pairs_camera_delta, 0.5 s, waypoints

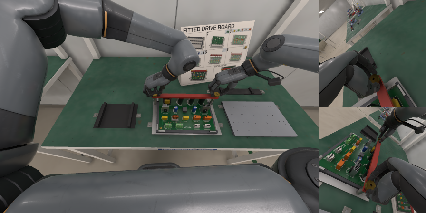R 277 -64 513, 0 56 83, -99 -13 8, 18, tips 17 29 123, 25 66 125, 6 62 124, -14 42 56. L -22 -64 512, 0 55 84, 100 1 -1, 19, tips 17 -29 123, 25 -66 125, 6 -64 124, -14 -43 56. Base. Head -3 56. Camera 474, 0 -56 -83

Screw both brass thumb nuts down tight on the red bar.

R: position x=-1 y=+1 z=-1 rotation rx=+0.5 ry=+3.2 rz=+4.5 grip=-15 thumb thumb_x=+3 thumb_y=+19 thumb_z=-6 index index_x=-1 index_y=-11 index_z=-4 middle middle_x=+0 middle_y=-6 middle_z=-3 ring ring_x=+0 ring_y=-1 ring_z=+1 | L: position x=-1 y=+0 z=-2 rotation rx=+0.0 ry=-0.1 rz=-0.1 grip=-15 thumb thumb_x=+1 thumb_y=-16 thumb_z=-5 index index_x=-1 index_y=+9 index_z=-3 middle middle_x=+0 middle_y=+7 middle_z=-3 ring ring_x=+0 ring_y=+1 ring_z=+0 | base forward=+0 left=+0 turn_left=+0.0
